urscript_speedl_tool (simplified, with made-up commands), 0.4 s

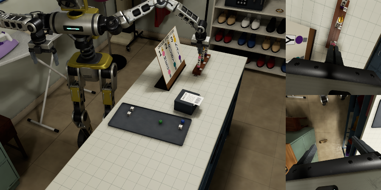R -536 781 1222, 0 100 0, 98 0 -18, 110. L 337 952 1557, 10 97 24, 92 0 -39, 3. Base. Camera 1113, -2 64 77, 100 4 0

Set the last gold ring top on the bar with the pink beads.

right: speedl(in_tool([0.000, 0.000, 0.000, 0.00, 0.00, 0.00]), a=5)
right: rq_move(0)
left: speedl(in_tool([0.003, 0.001, 0.012, 0.00, 0.00, 0.00]), a=5)
left: rq_move(255)
set_base([0.000, 0.000, 0.000])
